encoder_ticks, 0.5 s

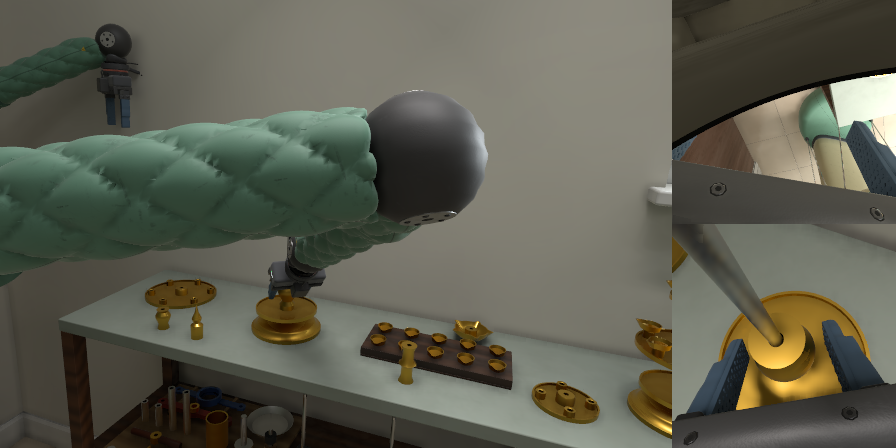R joints 108 44 -126 116 -82 18 -8, 733 -55 89, 24 67 -70, 94 -34 0, 62. L joints 125 80 -95 115 -71 114 -142, 562 521 431, 0 0 -100, 0 -100 0, 110. Torso joints 609. Base. Camera 150 -852 500, 65 72 -24, 75 -66 6
3273,2546,614,3364,1110,2251,1958,62,3475,2963,964,3354,1235,3345,434,110,609,0,0,2048

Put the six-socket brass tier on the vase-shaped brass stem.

3325,2641,649,3417,1195,2336,1881,50,3476,2963,965,3355,1236,3346,434,110,608,0,0,2048
